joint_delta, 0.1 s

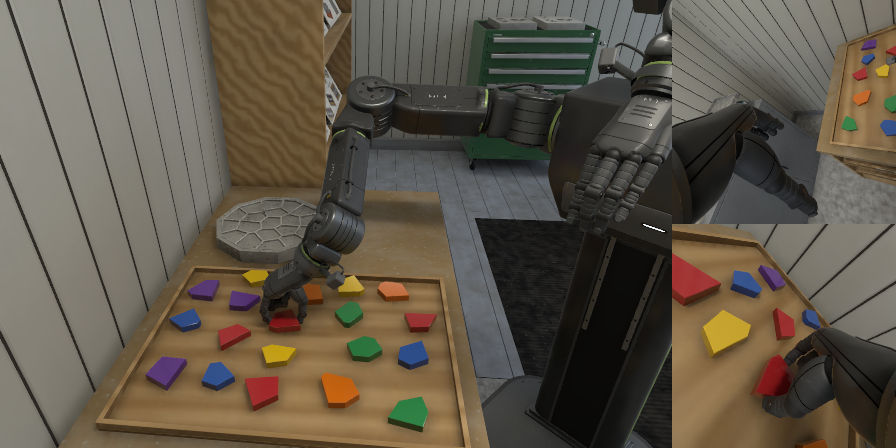R joints 100 51 -122 95 52 -63 97, 594 -339 21, 0 0 -100, 80 -60 0, 25, tips 13 14 104, 13 66 105, 5 37 55, -8 33 50, -18 33 45. L joints 155 30 -113 121 106 -71 84, 409 43 341, 0 0 -100, -100 0 0, 81, tips 13 10 103, 18 -89 104, 3 -90 105, -11 -90 102, -24 -88 86. Torso joints 666. Base. Camera 925 204 586, -55 -66 -51, -76 65 -1

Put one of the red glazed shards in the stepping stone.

R501499501499502499499485t500514498i501487498m500500499r500501499l500501499 B500500500
